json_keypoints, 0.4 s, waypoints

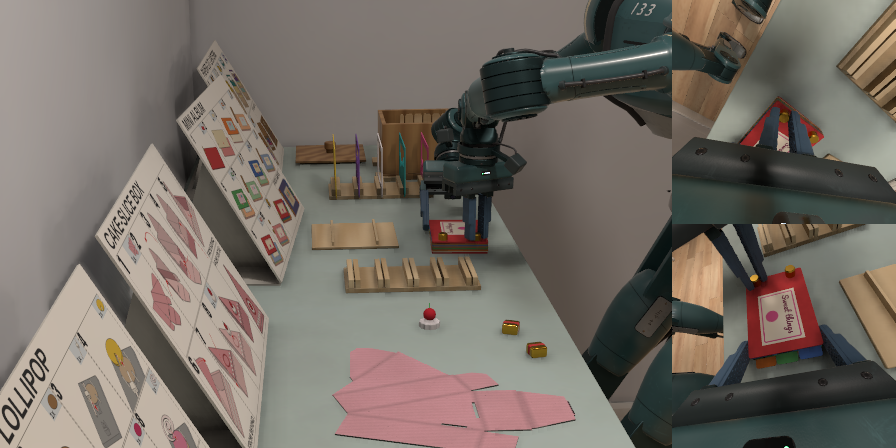R 379 -127 19, 6 75 -66, 100 -7 1, 94. L 359 -15 36, 1 1 -100, 92 39 1, 14. Base. Camera 644 1780 597, -3 -96 -29, -100 3 -2
{"right": {"points": [372.0, -216.1, 98.9, 322.2, -122.6, 18.9, 435.6, -130.6, 19.6]}, "left": {"points": [357.6, -16.0, 156.2, 374.5, -8.7, 36.4, 342.8, -22.0, 36.0]}, "base": [0.0, 0.0, 0.000]}

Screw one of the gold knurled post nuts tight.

{"right": {"points": [372.1, -216.3, 99.1, 324.7, -123.2, 19.1, 432.5, -130.4, 19.7]}, "left": {"points": [357.7, -16.3, 156.2, 380.8, -8.5, 36.5, 336.6, -22.4, 36.0]}, "base": [-0.2, -0.1, 0.000]}
